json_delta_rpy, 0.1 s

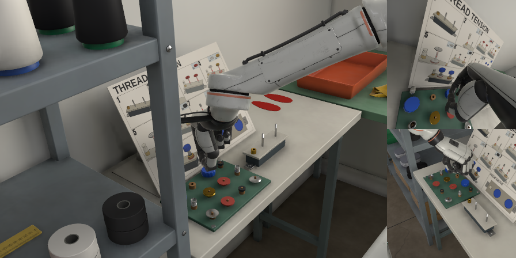R 575 180 59, 1 -1 -100, 83 -55 2, 0, tips 25 56 155, 27 74 157, 9 62 102, -14 57 91, -30 55 82. Base. Camera -41 831 656, 62 -62 -48, -72 -69 -5

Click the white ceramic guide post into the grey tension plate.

{"arm": {"position": {"x": 1.5, "y": 3.6, "z": -0.5}, "rotation": {"roll": -0.8, "pitch": -0.4, "yaw": 3.4}, "grip": 0.05, "thumb": {"thumb_x": 0.0, "thumb_y": -5.9, "thumb_z": 1.3}, "index": {"index_x": -0.7, "index_y": 5.7, "index_z": 0.1}, "middle": {"middle_x": 0.1, "middle_y": 0.2, "middle_z": 1.6}, "ring": {"ring_x": 0.0, "ring_y": -0.1, "ring_z": 1.5}, "little": {"little_x": 0.0, "little_y": 0.1, "little_z": 1.1}}}
